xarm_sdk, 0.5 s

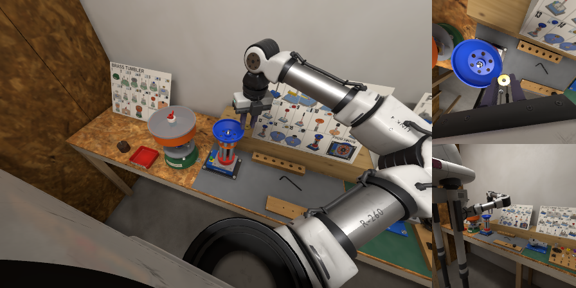R 659 77 283, 1 0 -100, 54 -84 0, 25. Base. Camera 241 29 661, 60 24 -77, 37 -93 0
arm.set_servo_cartesian([658.6, 76.9, 283.1, 179.8, -0.2, 32.8])
arm.set_gripper_position(191)
base.move(0.0, 0.0, 0.0)

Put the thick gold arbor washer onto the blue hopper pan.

arm.set_servo_cartesian([678.7, 135.6, 257.7, 179.8, -0.4, 31.0])
arm.set_gripper_position(145)
base.move(0.0, 0.1, 0.0)
